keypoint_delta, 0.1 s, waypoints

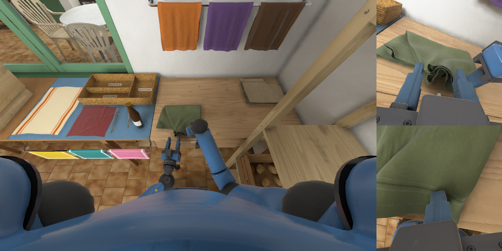R 25 718 404, -13 91 39, 95 0 33, 0. L -81 664 321, 9 3 100, 97 -21 -9, 45. Base. Head 0 58. Camera 1539, 0 85 53, 100 0 0

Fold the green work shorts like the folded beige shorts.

R507502500496501498505500501 L501502501499497500499497500 B500500500 E499500
